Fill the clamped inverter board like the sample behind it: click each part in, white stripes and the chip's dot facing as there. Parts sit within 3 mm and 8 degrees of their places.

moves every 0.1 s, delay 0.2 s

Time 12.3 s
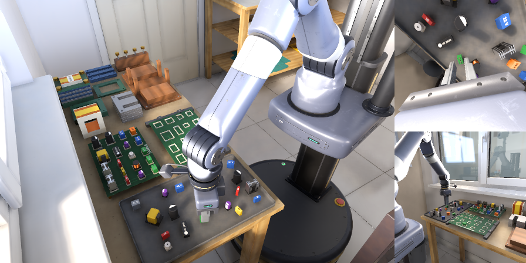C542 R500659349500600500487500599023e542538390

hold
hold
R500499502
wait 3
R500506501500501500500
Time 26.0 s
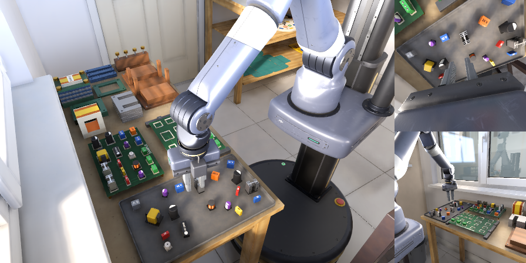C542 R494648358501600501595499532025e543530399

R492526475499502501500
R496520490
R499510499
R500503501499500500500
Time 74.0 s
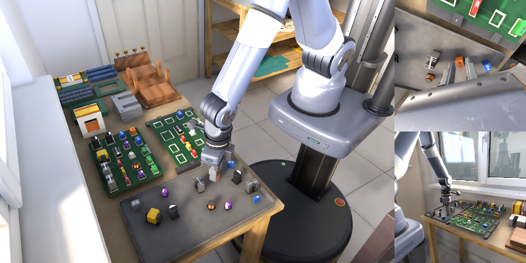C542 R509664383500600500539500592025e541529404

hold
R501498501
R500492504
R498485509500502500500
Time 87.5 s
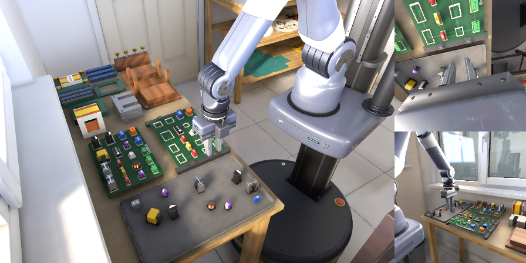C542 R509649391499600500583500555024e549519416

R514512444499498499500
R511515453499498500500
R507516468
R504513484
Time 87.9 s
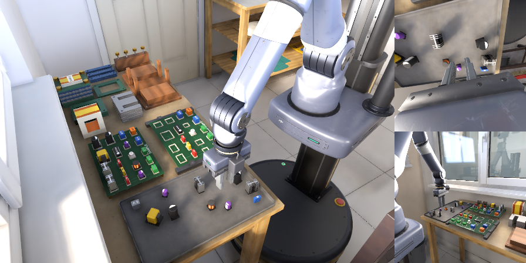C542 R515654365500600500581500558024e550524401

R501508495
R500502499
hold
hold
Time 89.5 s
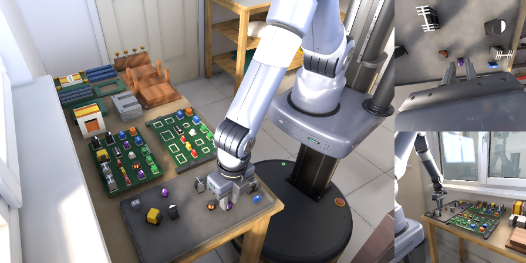C542 R516664358500600500580500559024e547533391

hold
R500499502500499500500
R500493505500494500500
R499487509500487500500
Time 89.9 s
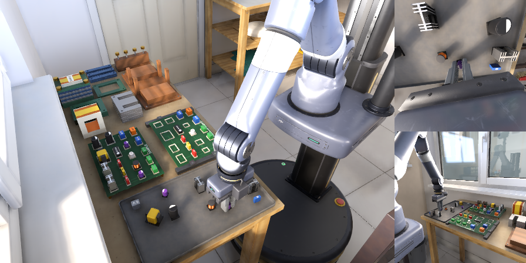C542 R516665358500600500580500560012e547533391

R496485514500477500500
R495487520500468500500
R495490523500464500500
R495493522501464500500
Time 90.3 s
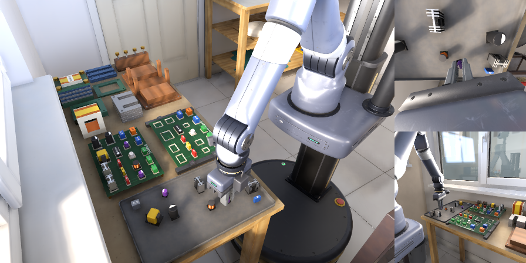C542 R515660363500600500562500578012e548529396

R494495522501463501500
R494495523500463500500
R495496523500463500500
R495497523501463500500
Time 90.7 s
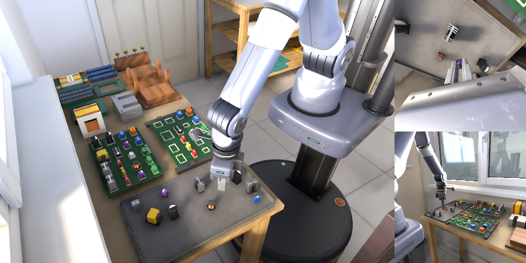C542 R513657372500600500512500599012e547526402

R495497522501463501500
R495497522500462500500
R495498522500463500500
R494499523501463500500
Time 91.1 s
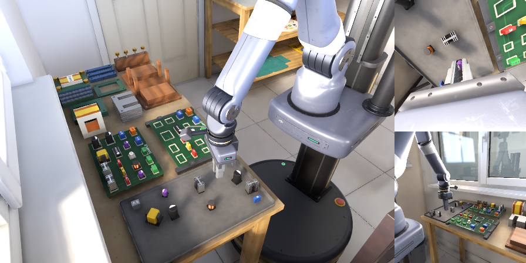C542 R510656382500600500458500591012e546524407

R494499523501463501500
R495499522500463501500
R495500522500463500500
R495501522501463500500
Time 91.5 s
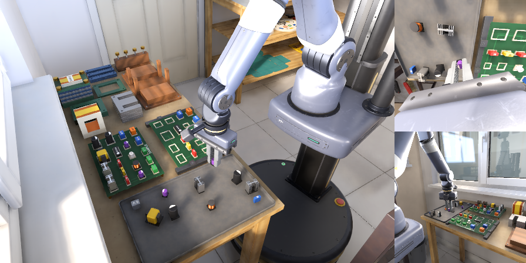C542 R508655391500600500416500555012e544523413

R495501522501463500500
R495501522501462500500
R494503522501463500500
R495504521500464501500
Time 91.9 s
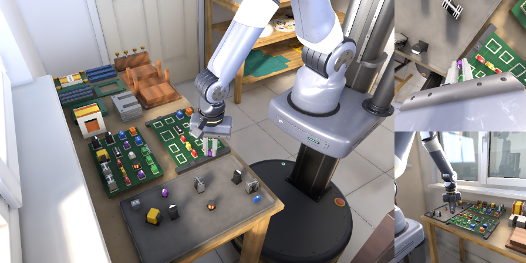C542 R506656401500600500400500502012e542522418

R496505517500472501500
R498506512500481500500
R499504506501489500500
hold
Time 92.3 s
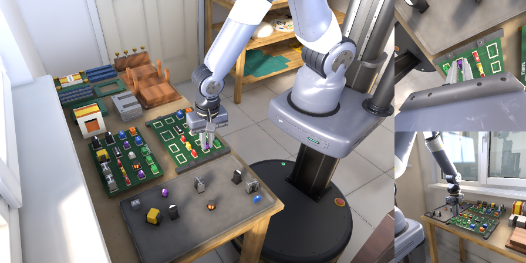C542 R503658409500600500410500457012e539523421

hold
hold
R500503500499500500500
R500507499
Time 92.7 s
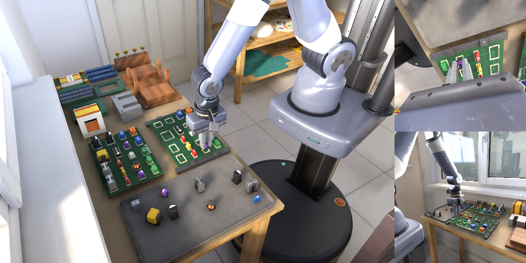C542 R503659409500600501413500451012e539524421

R500509499
R500508500
R500509500500500500500
R500512500
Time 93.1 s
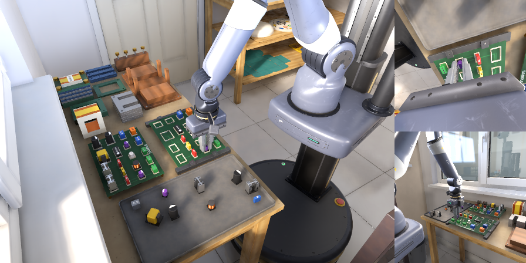C542 R503661409500600500413500451012e537525420

R500515500
R500518500
hold
hold
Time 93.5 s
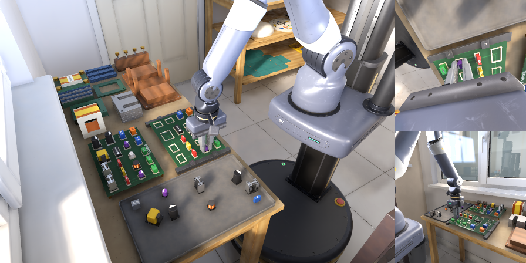C542 R503662409500600500413500451012e536526420

R500509501
R500501501
R500499501
R500499501500500500510
R500499501500500500509
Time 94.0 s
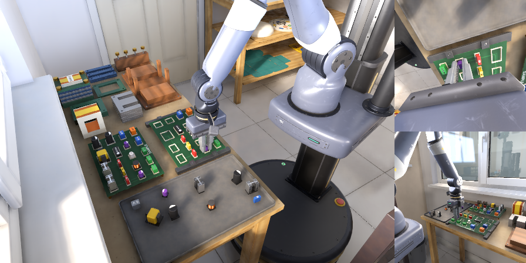C542 R503662409500600500413500451012e536526420

hold
hold
R501498500
R501491500
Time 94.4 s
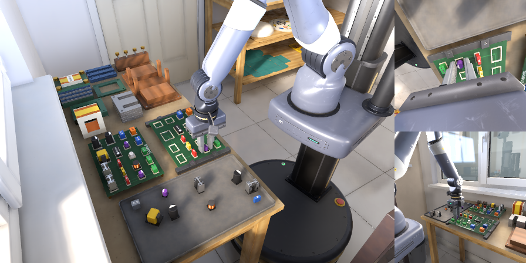C542 R503662409500600500413500451021e536526420

R500483500
R500479500
R498479497500502500503
R490484486500508500500
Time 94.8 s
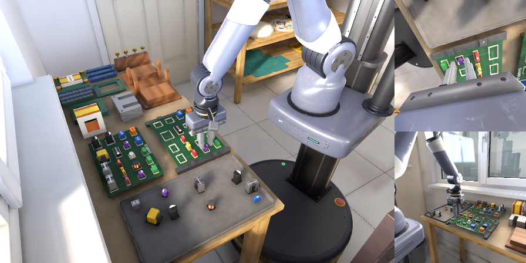C542 R503656409500600500413500451021e541522422

R480490473500514500500
R471495460500521500500
R465498452499525500500
R462501447499527500500
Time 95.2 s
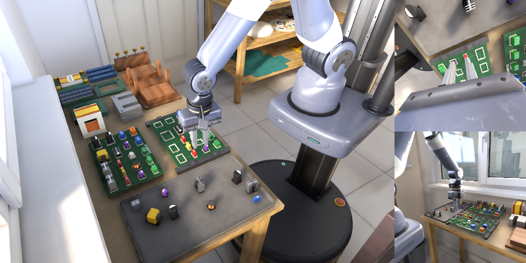C542 R497651401500600500406500465024e542522420

R462504448500527500500
R466509454500525500500
R472514461499521500500
R482515476499513501500
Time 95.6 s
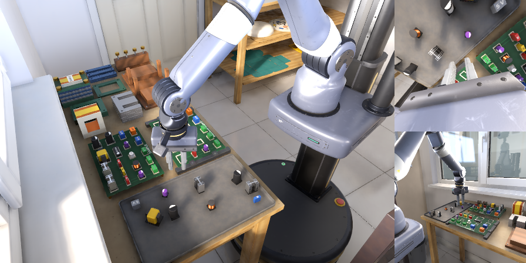C542 R481652379500600501400500504024e535531409

R491513489499506501500
R497508497
hold
hold
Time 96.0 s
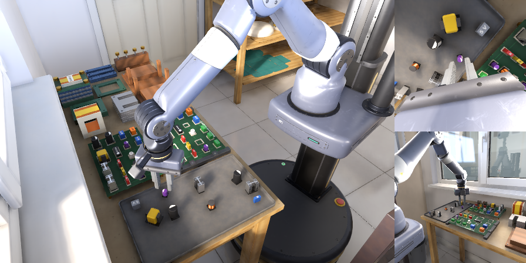C542 R474658369500600500402500521024e529542401

hold
R501506501500501500500
R501512500
R501514500500501500500
R501512500500501500476
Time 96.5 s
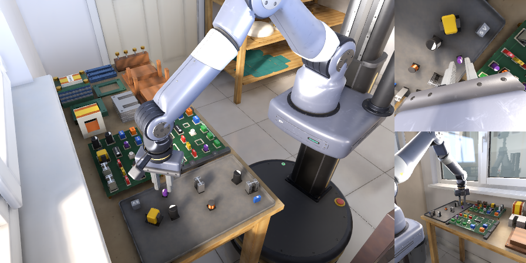C542 R474660369500600500402500521024e528543401

R501507501500500500500
hold
R500499501
R500498501
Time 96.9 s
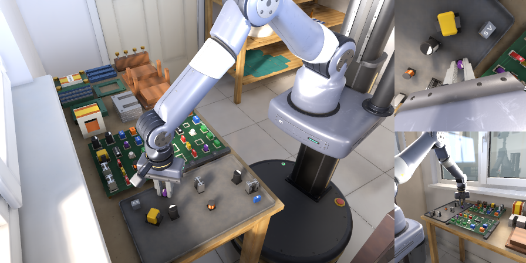C542 R474665369500600500402500522013e526546400

R501491504500503500500
R502484510500509500500
R505480522500520500500
R506480533500531500500
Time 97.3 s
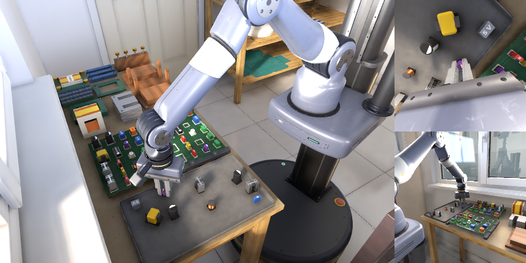C542 R474663370500600500403500524012e527545400

R507484538499536500500
R508489540500538500500
R508492539500538500500
R507494539500538500500
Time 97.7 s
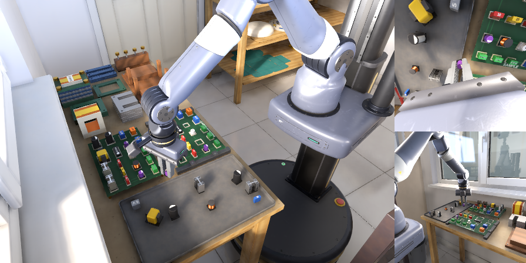C542 R477655384500600499425500566012e531534411

R507496540500538500500
R508497540500538499500
R508498539500537500500
R508499539500537500500
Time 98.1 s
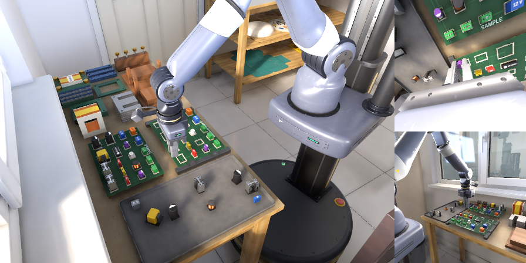C542 R479653399500600500466500594012e532530418

R508500540500538500500
R508502539500538500500
R507503539500538500500
R507504539500538500500
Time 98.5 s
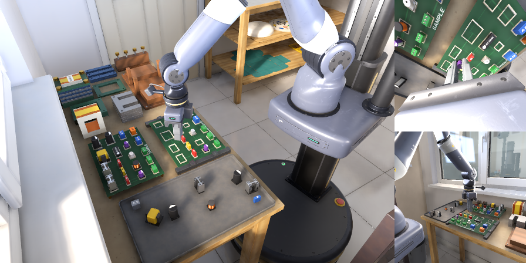C542 R482653416500600500522500598012e533527427

R507507539500538500500
R507509535500535500500
R505510526500525500500
R503509515500514500500
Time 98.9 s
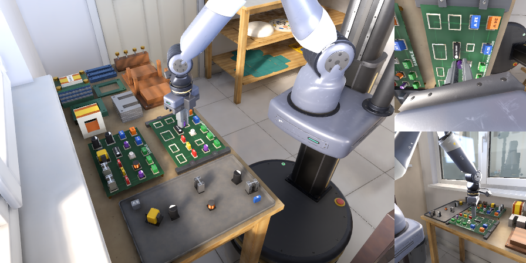C542 R486656435500600499576500565012e533526437

R502506507501507500500
R501502502
R501500500500500500500
hold
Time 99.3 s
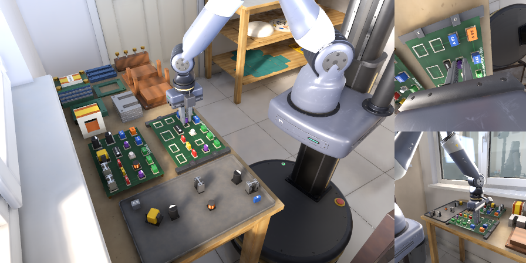C542 R487659441500600500588500548012e531527440

hold
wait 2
R500499499
hold
hold
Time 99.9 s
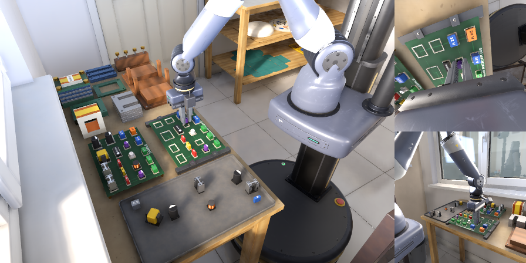C542 R487659441500600500587500548012e531527440

R501500500
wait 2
R501503500
R501507499
R500509499
R500509500
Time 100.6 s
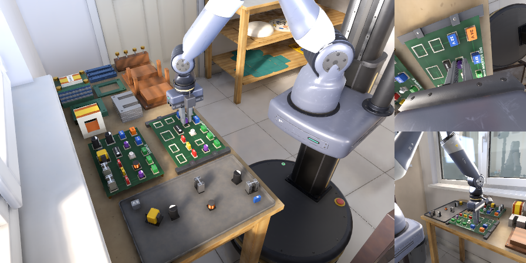C542 R487660440500600500587500548012e530528439

R501509500
R501512500
R501516500
R501519500
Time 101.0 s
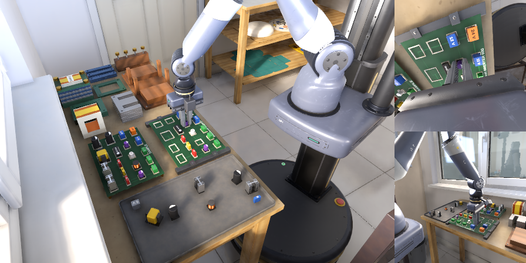C542 R487662440500600500587500548012e529529439

R501519500
hold
hold
R501509500
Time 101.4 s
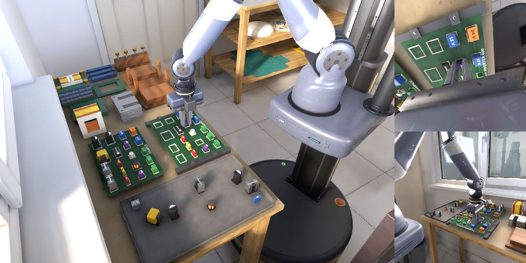C542 R487662440499600500587501548012e528530439

R501501500
R501499500
R501499500500500500510
R501499500500500500509
hold
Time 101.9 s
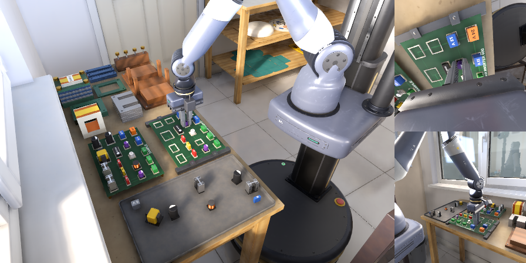C542 R487662440500600500588500548012e529529439

hold
R500498500
R500491500
R500483499
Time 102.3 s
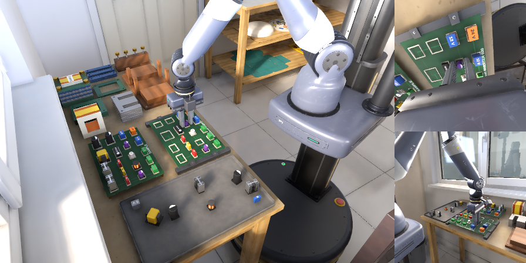C542 R487662440500600500588500548021e529529439

R502479495
R504479486500500500506
R508482469
R511486452
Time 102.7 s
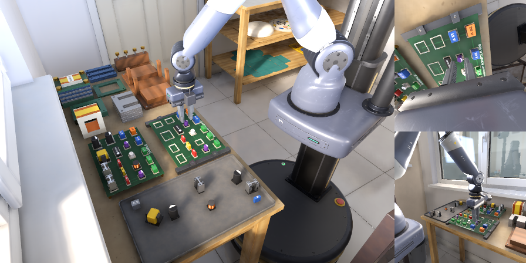C542 R488654437500600500588500548026e535524438

R514490442
R515493439
R515496438499500500500
R514498437
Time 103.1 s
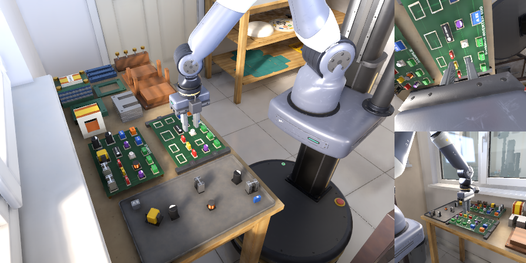C542 R493649414500600501588500548027e541521426

R514501437
R515503437
R514506438
R514509439
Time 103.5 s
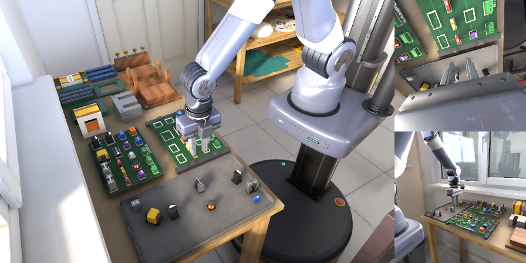C542 R499649387500600501588500548027e545523412

R513513445
R510516454499501500500
R506517470
R503514486
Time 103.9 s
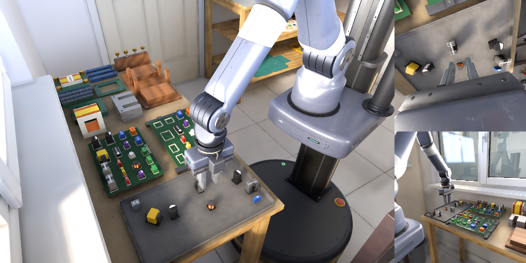C542 R504653365500600501588500548027e545527401

R501508496
hold
R500499501
hold
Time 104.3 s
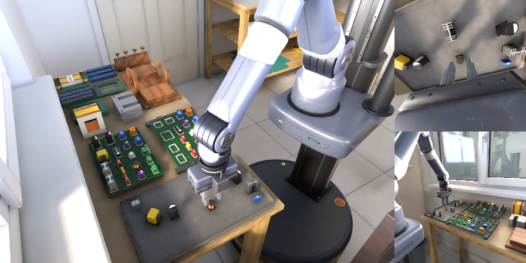C542 R506658359500600500588500548027e544532394

hold
hold
hold
R500499502
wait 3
R500507500500499500500
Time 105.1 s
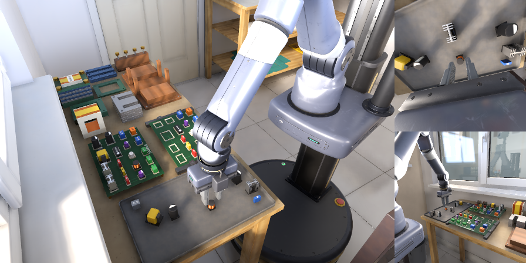C542 R505658359500600500588500548027e544532395

R500514500
R500515500
R501512500500500500473
R501507500
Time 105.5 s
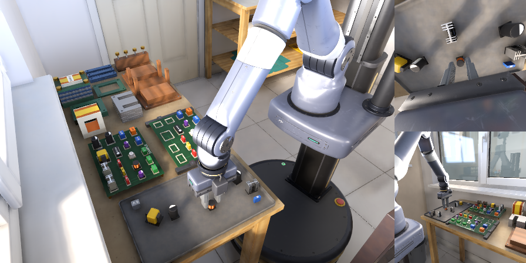C542 R505663359500600500588500548027e542535393

R500502501
hold
R500498501
R500492502500499500500
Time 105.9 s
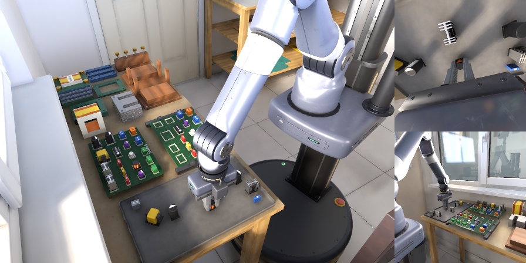C542 R505665359500600500588500548016e541536392

R500483506500496500500
R498473518500487500500
R497468531500477500500
R496472541500470500500
